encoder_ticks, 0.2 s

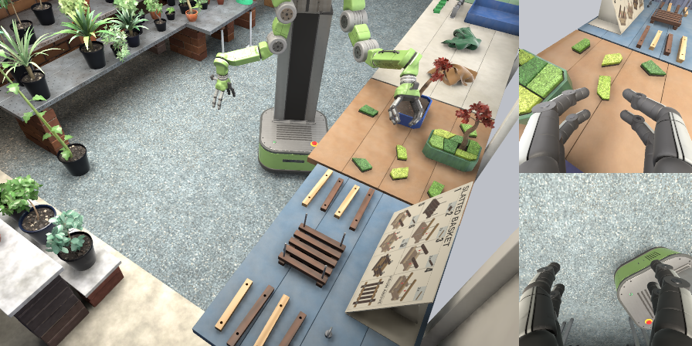R joints 81 -28 27 79 152 93 -78, 120 -439 543, 0 0 -100, -86 51 0, 126, tips 18 -74 147, 18 74 147, -18 74 147, -18 -74 147. L joints 23 13 37 68 47 -85 92, 714 369 919, 78 -6 -63, -4 -100 4, 47, tips 18 32 146, 18 -31 147, -18 -31 146, -18 31 146. Torso joints 626. Base. Camera 1898 -180 1854, -68 -1 -73, -5 100 2
2967,1730,2352,2947,3782,3103,1159,126,18,-74,147,18,74,147,-18,74,147,-18,-74,147,2310,2198,2465,2822,2580,1083,3096,47,18,32,146,18,-31,147,-18,-31,146,-18,31,146,626,0,0,2048

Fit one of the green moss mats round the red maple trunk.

2969,1730,2352,2947,3783,3103,1158,126,18,-74,147,18,74,147,-18,74,147,-18,-74,147,2267,2333,2380,2689,2486,1198,3068,47,18,31,146,18,-31,146,-18,-31,146,-18,31,146,626,0,0,2048
